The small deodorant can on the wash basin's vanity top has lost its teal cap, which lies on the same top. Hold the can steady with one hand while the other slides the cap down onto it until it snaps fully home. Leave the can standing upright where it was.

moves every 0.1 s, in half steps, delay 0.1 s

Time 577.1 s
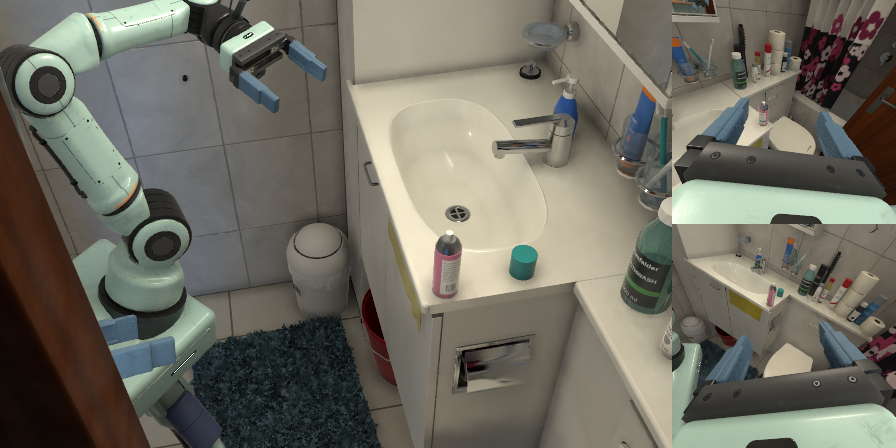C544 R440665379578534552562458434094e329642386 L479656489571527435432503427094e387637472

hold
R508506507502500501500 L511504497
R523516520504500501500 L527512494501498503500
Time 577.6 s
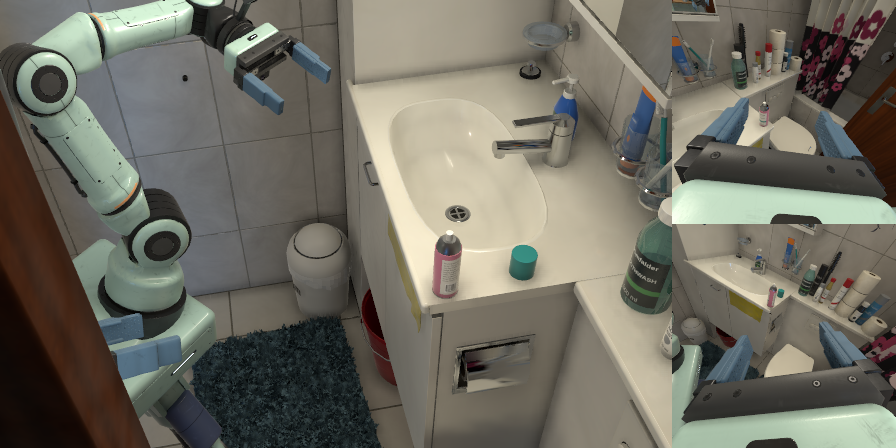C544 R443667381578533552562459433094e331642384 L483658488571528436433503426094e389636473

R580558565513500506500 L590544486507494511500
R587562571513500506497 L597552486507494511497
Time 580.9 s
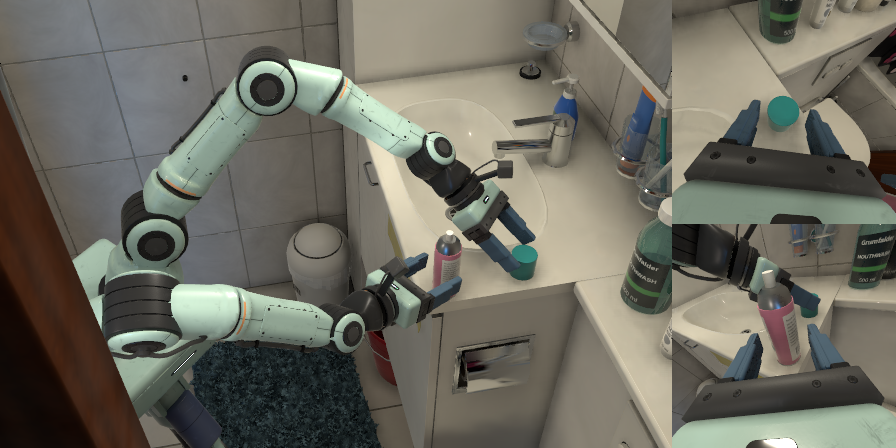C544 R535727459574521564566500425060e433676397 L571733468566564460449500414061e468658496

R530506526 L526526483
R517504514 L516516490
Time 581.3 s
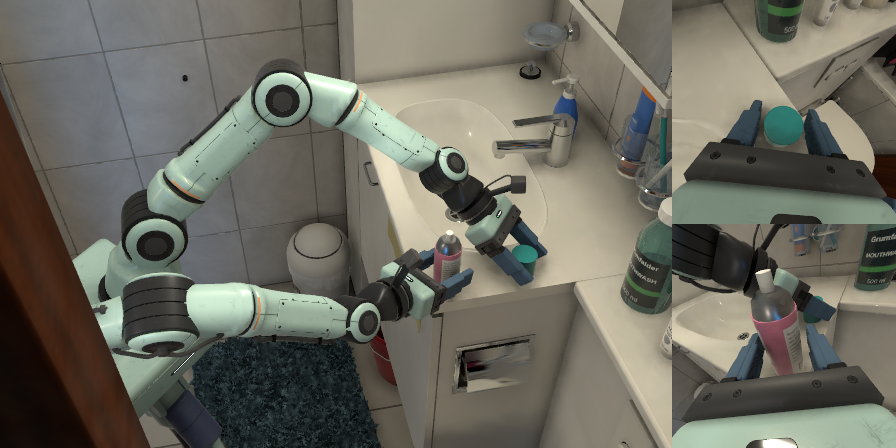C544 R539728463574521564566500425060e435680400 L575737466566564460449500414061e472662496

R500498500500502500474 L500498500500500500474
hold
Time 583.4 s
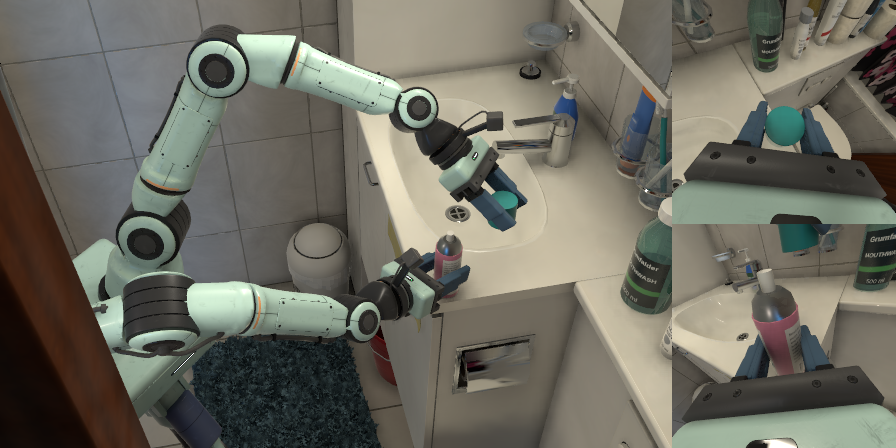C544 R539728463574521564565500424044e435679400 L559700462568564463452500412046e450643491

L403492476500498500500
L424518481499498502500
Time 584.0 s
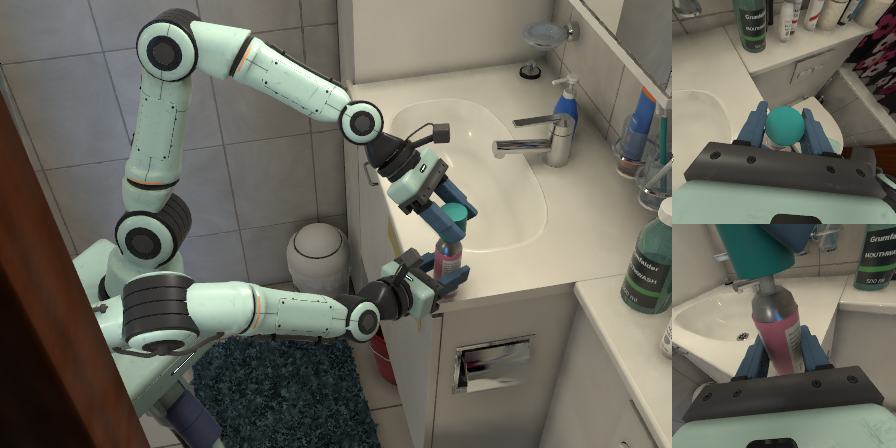C544 R539728463574521564565500424044e435679400 L541704457568564464454500411046e433637493

L499512502
hold
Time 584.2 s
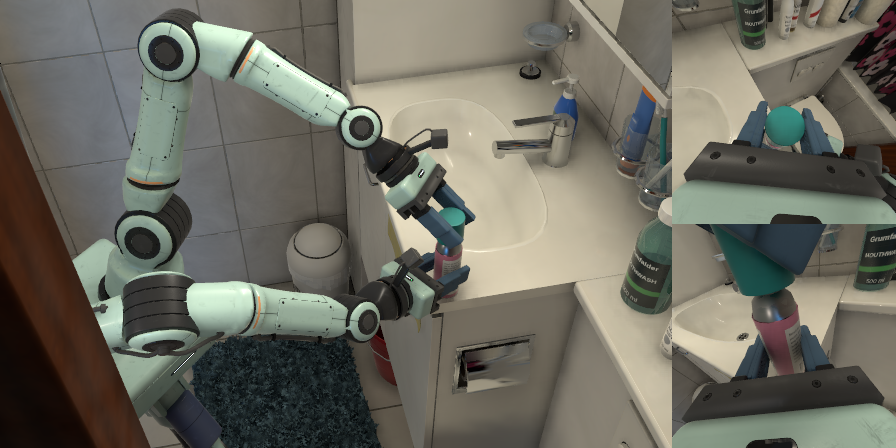C544 R539728463574521564565500424044e435679400 L541705457568564464454500411046e434637494

hold
hold
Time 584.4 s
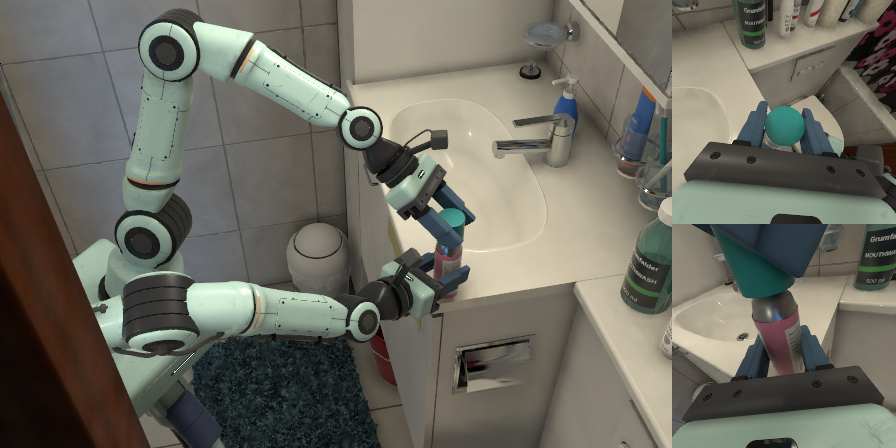C544 R539728463574521564565500424044e435679400 L541705457568564464454500411046e434637494

L500508500
L500516500
L500522500
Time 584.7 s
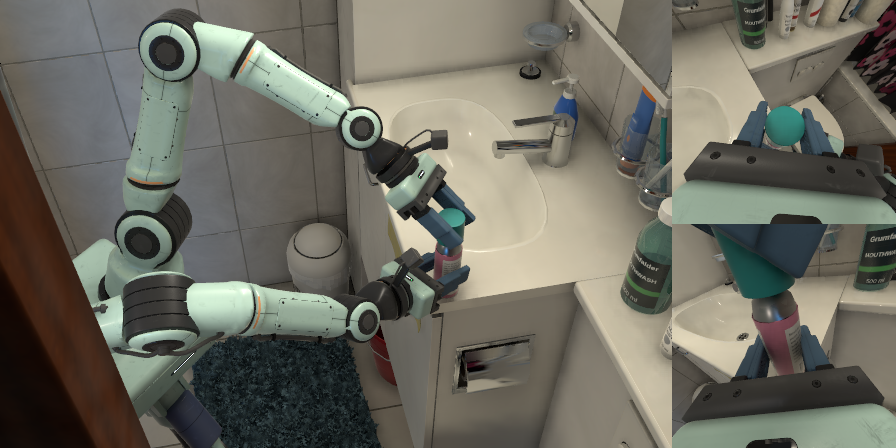C544 R539728463574521564565500424044e435679400 L541706457568564464454500411046e434637494

L501522498
L500522500
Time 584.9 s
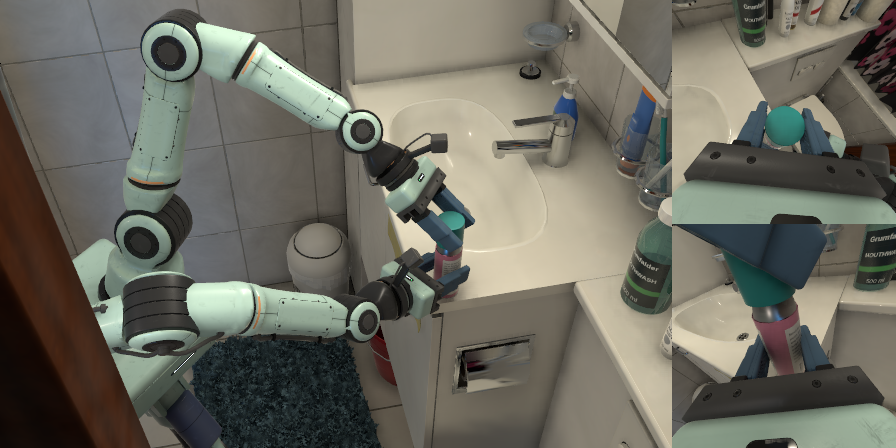C544 R539728463574521564565500424044e435679400 L541708457568564464454500411046e435638494

L500520500
L500520500
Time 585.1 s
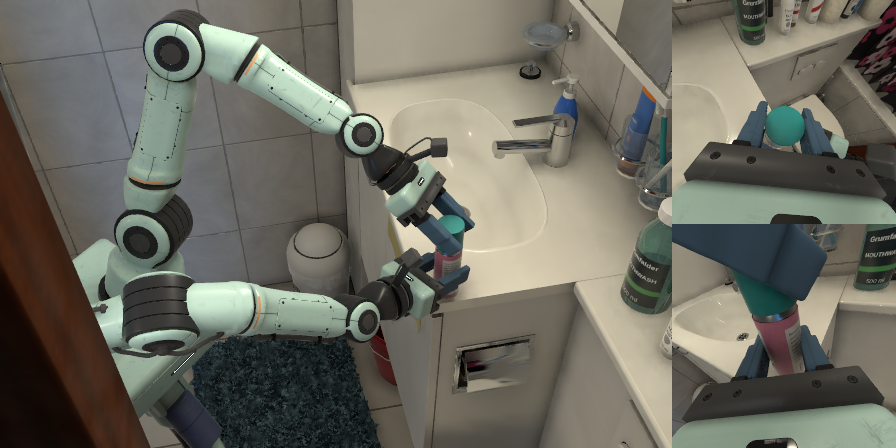C544 R539728463574521564565500424044e435679400 L541709457568564464454500411046e436638494

L500520500
L500524500
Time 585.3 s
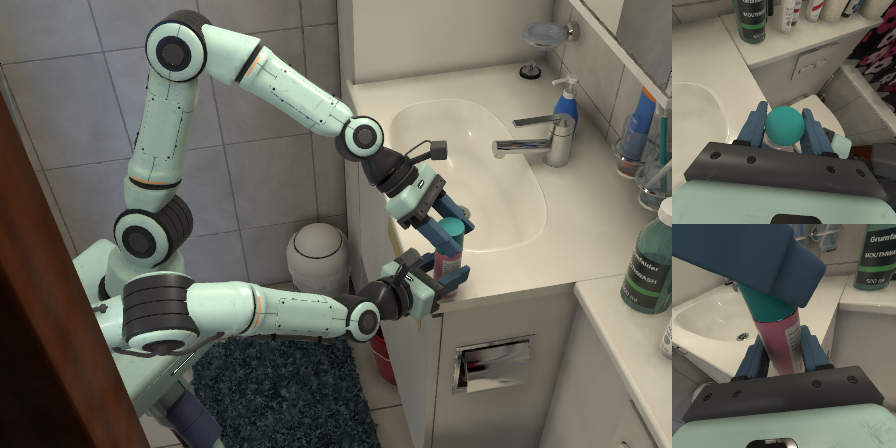C544 R539728463574521564565500424044e435680400 L541710457568564464454500411046e436638494

L500528500
L501528498
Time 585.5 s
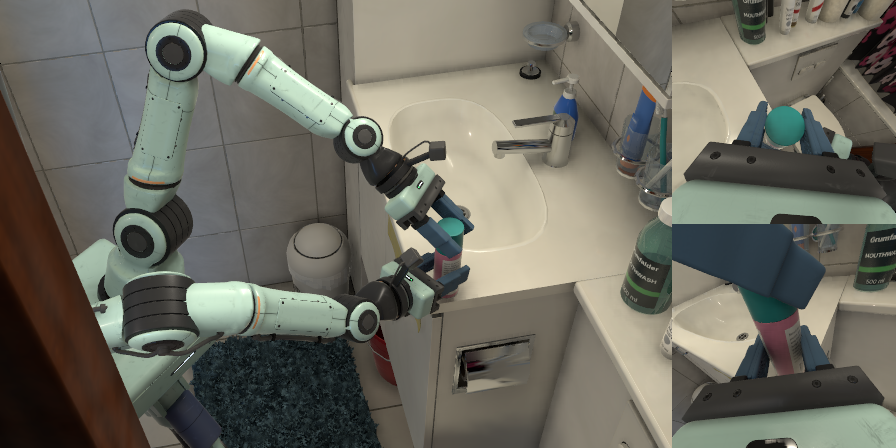C544 R539728463574521564565500424044e435680401 L541710457569563464453500411046e437638495

hold
hold
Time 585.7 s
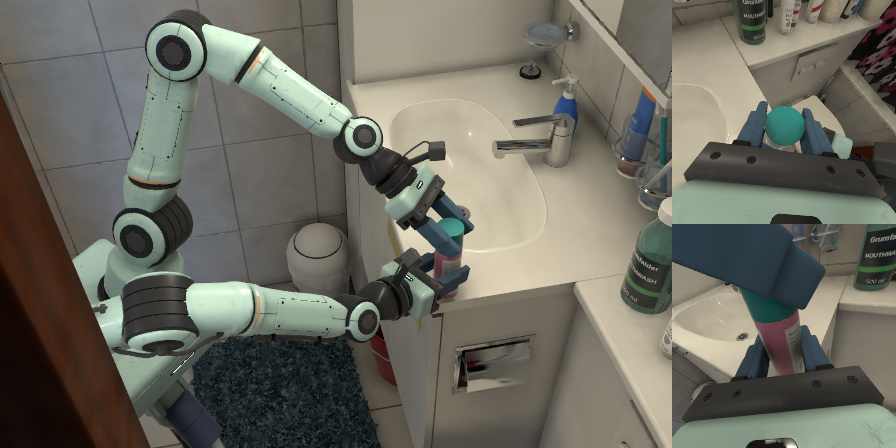C544 R539728463574521564565500424044e435680401 L541710457569563464453501412046e437638495

hold
L501516498
L501506498
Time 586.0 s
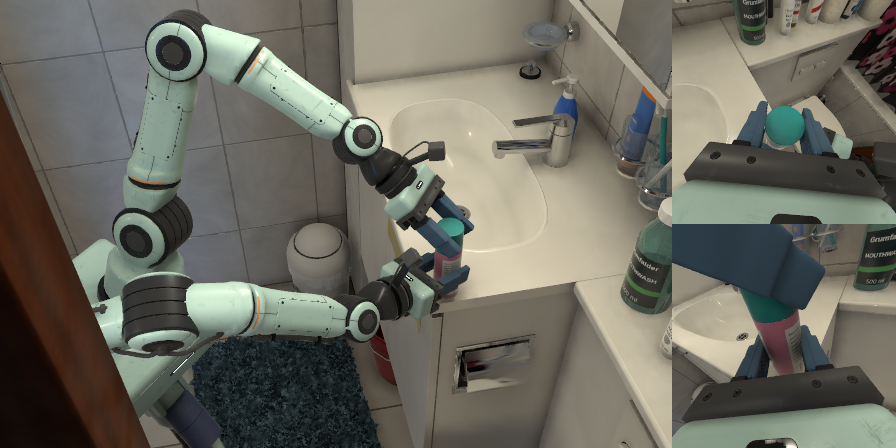C544 R539728463574521564565500424044e435680401 L541710457569563464453501411046e437638495

L501500498
L501496498
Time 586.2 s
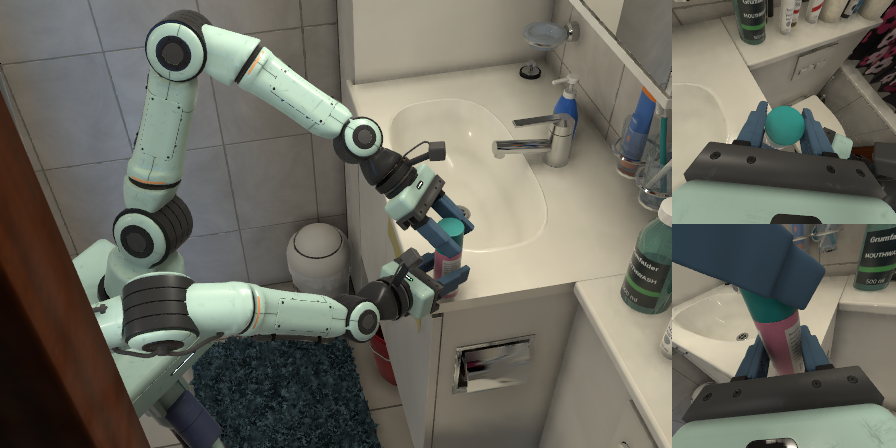C544 R539728463574521564565500424044e435679400 L541710457568564464454501411046e436638494

R500500500
hold
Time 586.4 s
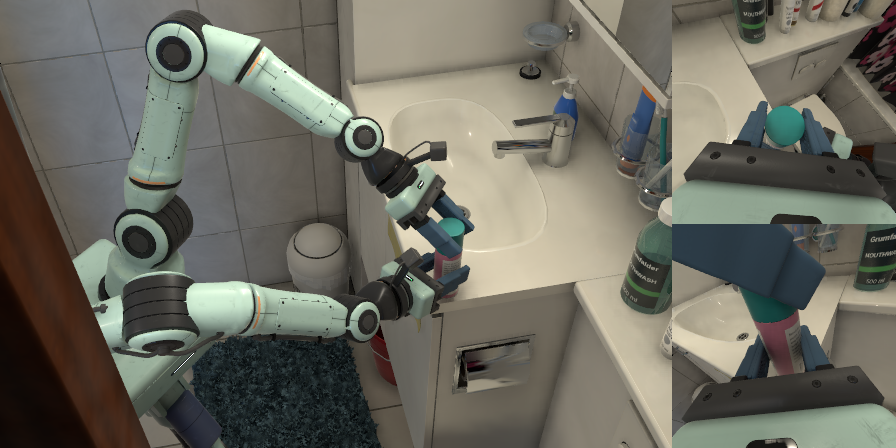C544 R539728463574521564565500424044e435679400 L541710457568564465454500411046e436638494

L498496499
hold
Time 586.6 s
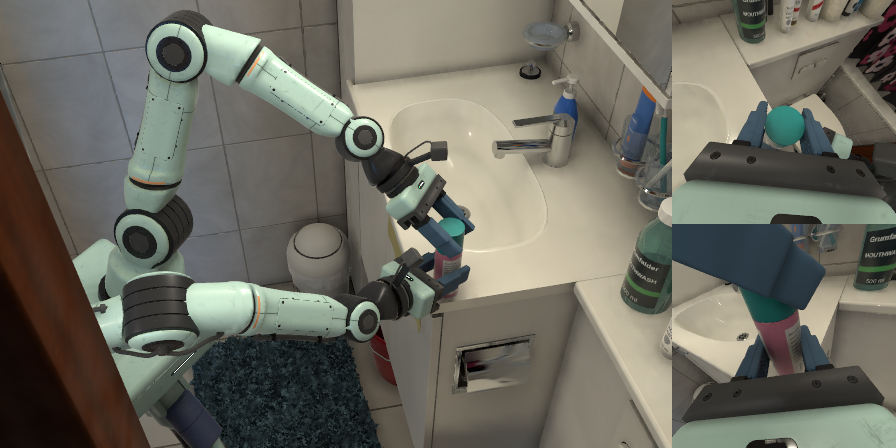C544 R539728462574521564565500424044e435679400 L541710457568564465453501411046e436638494

hold
L500500500
R500502500500500500524 L500502500498500499522
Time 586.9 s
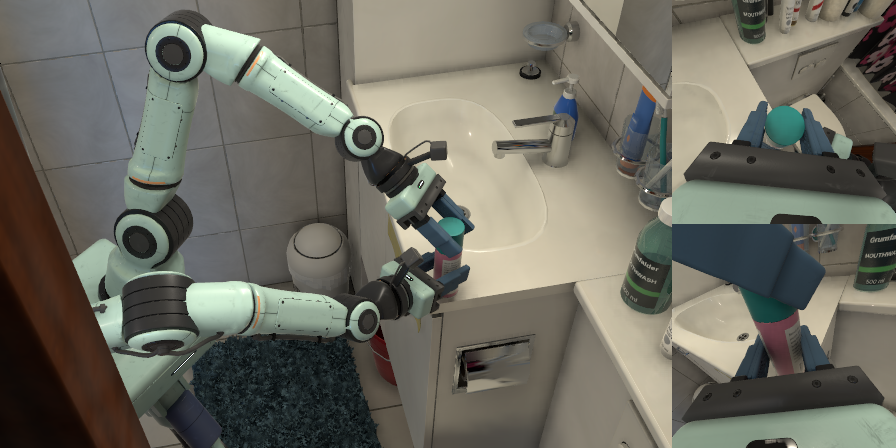C544 R539728462574521564565500424044e435679400 L541710457568564465453501411046e436638494

hold
hold
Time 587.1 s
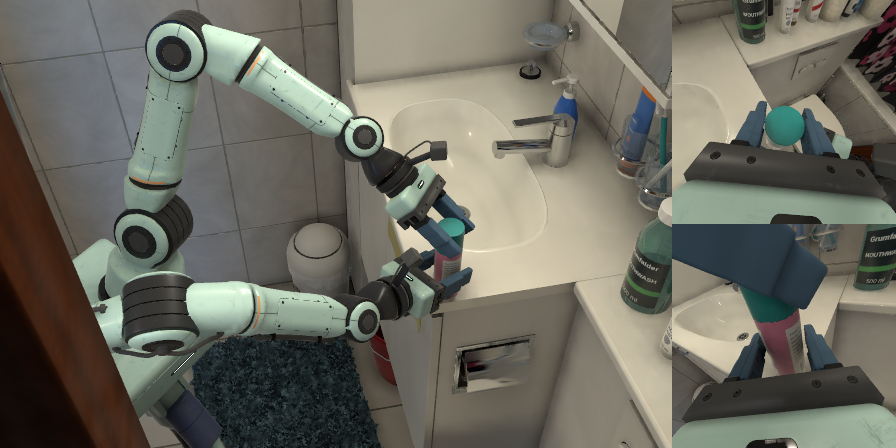C544 R539728463574521564565500424067e435679400 L541710457568564464453500411063e436638494

hold
R499500497 L497500501
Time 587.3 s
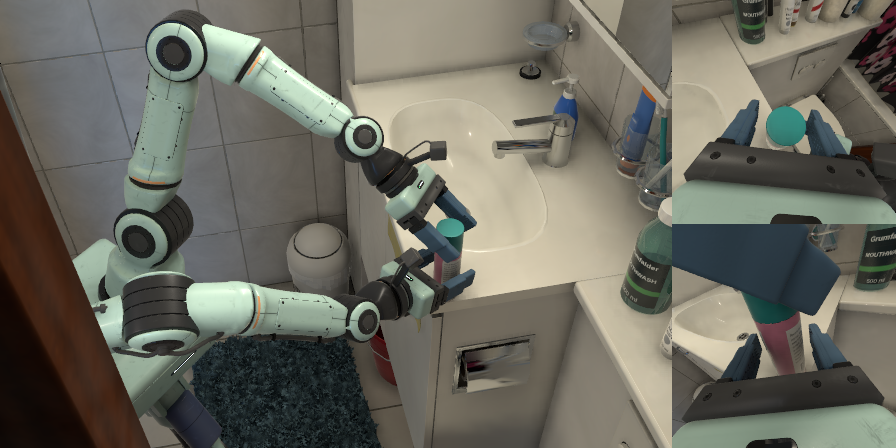C544 R539728463574521564565500424068e435679400 L541710457568564464454500411068e436638494

R487496488 L486488506
R470490474 L470470516
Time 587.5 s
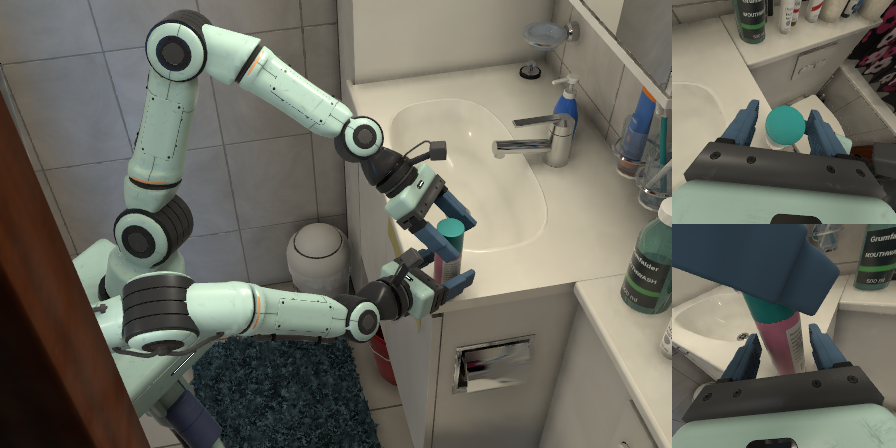C544 R539728462574521564565500424068e435679400 L540710457568564464454500411068e435638495

R447478454 L448446526
R429468440 L432426536
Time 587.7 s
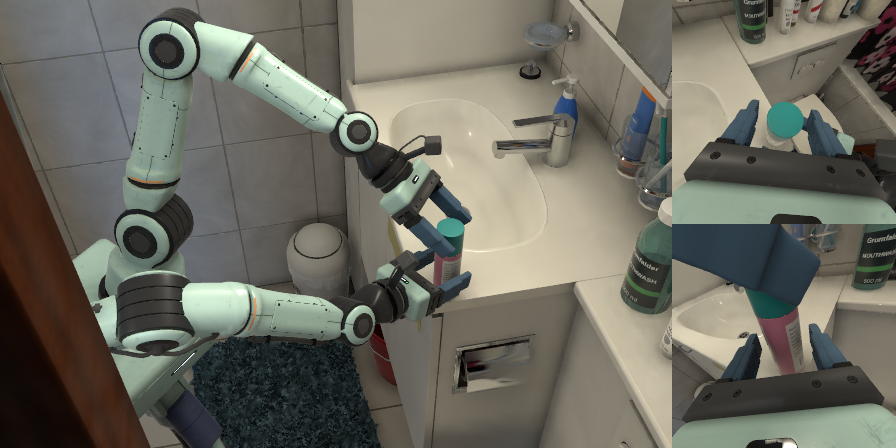C544 R536727460574521564565500424068e434677399 L538707459568564464453500411068e433637495

R419458431 L425412538
R421452431 L429408539
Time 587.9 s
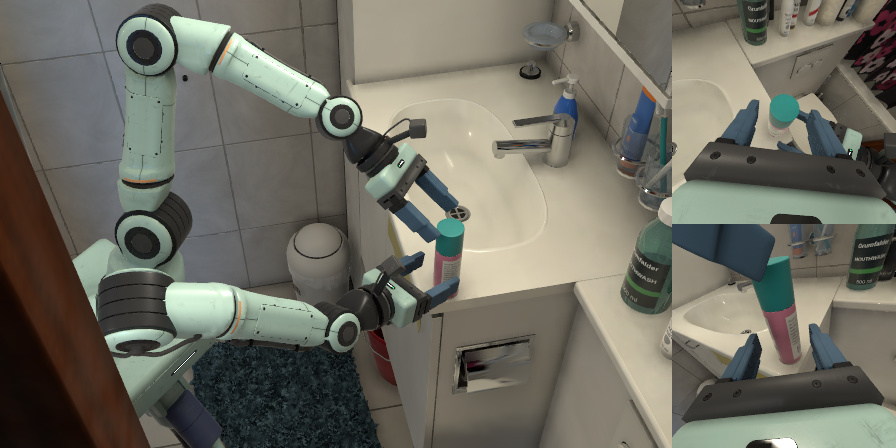C544 R528723453574521564565500424068e428668392 L530698463569563464454500411068e420635496

R434456444 L442418530
R450462457 L457436522
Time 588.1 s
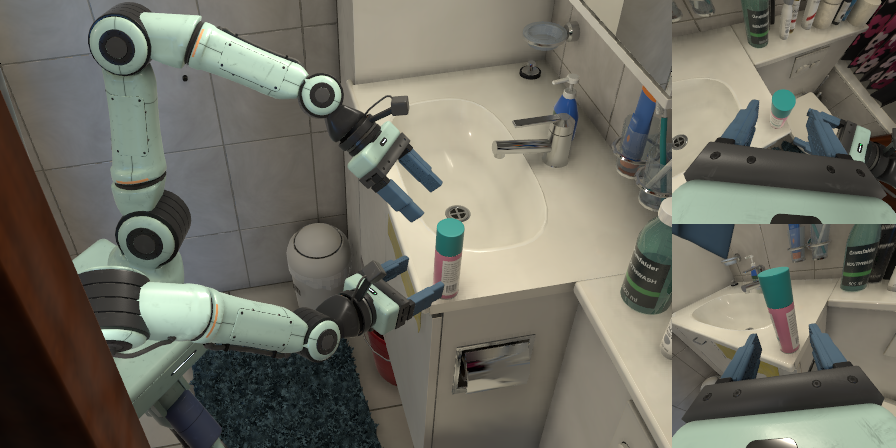C544 R522719447574521564565500424068e422662388 L524690466568563464454500411068e412634495

R472478477 L475462513
hold
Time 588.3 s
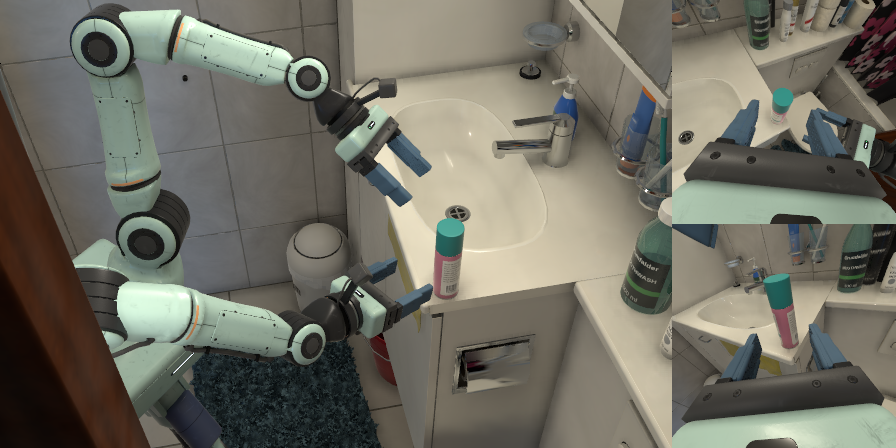C544 R519717445574521564565500424068e420661386 L522687467568564464454500411068e410634494

R496498499
hold
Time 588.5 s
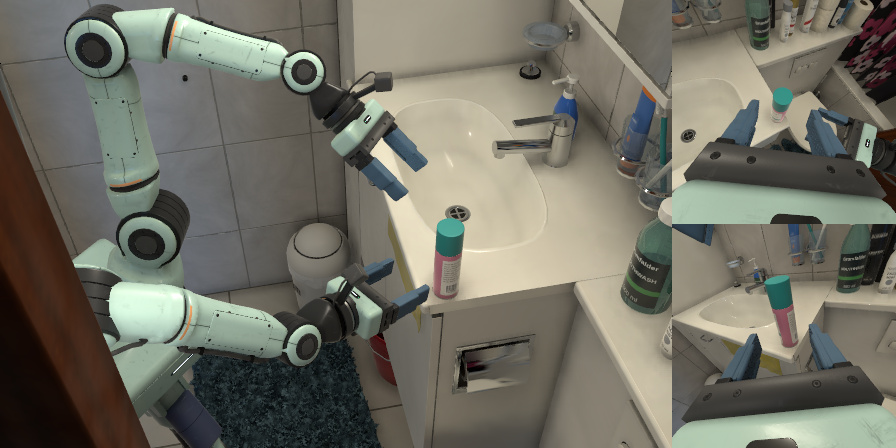C544 R518716444574521564565500424068e418659385 L521686467568564464454500411068e407634494

hold
hold
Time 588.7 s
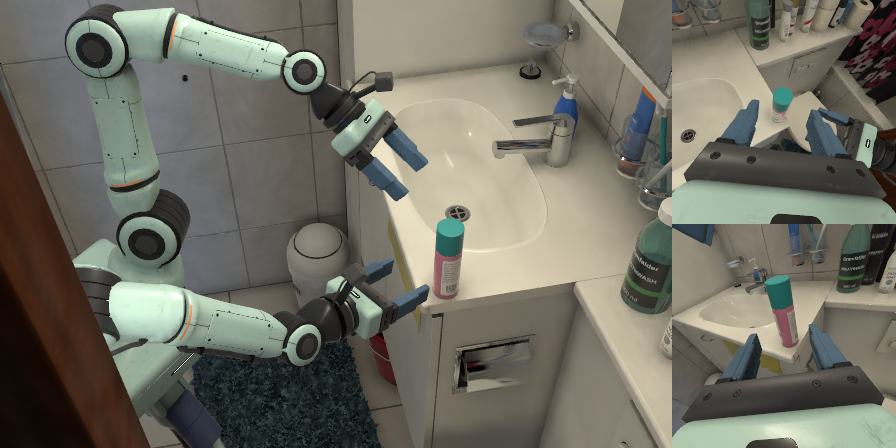C544 R518716444574521564565500424068e418659385 L521686467568564464454500411068e407634494

hold
hold
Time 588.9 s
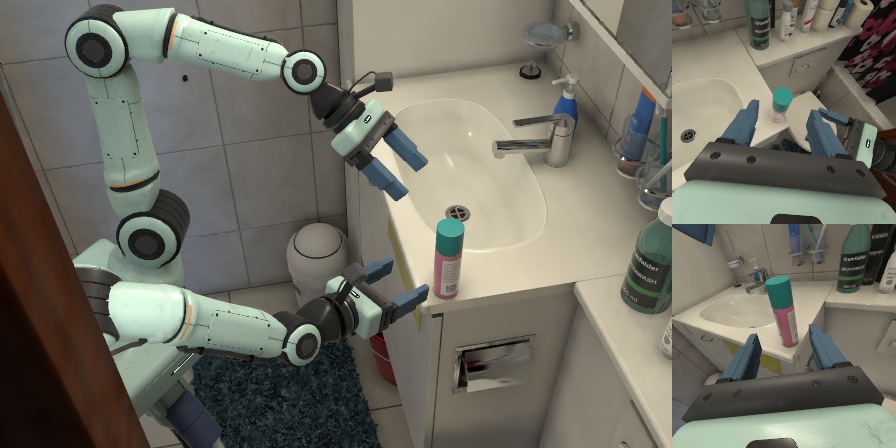C544 R518716444574521564565500424068e418659385 L521686467568564464454500411068e408634494

hold
hold
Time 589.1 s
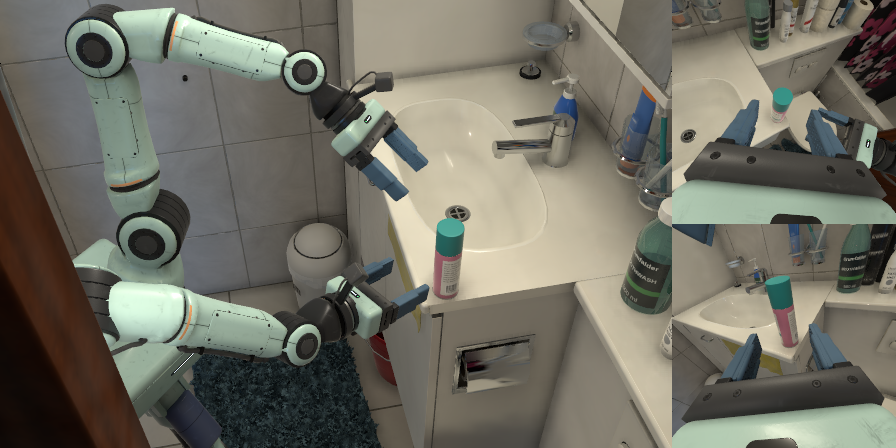C544 R518716444574521564565500424068e418659385 L521686467568564464454500411068e408634494

hold
hold
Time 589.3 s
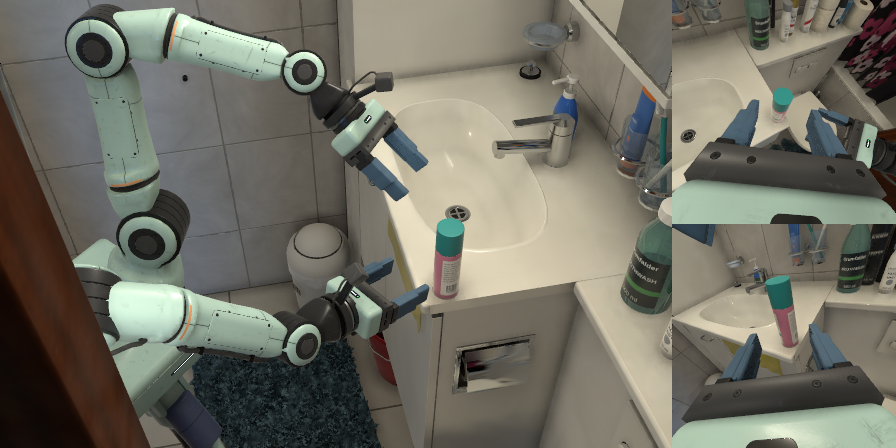C544 R518716444574521564565500424068e418659385 L521686467568564464454500411068e408634494

done
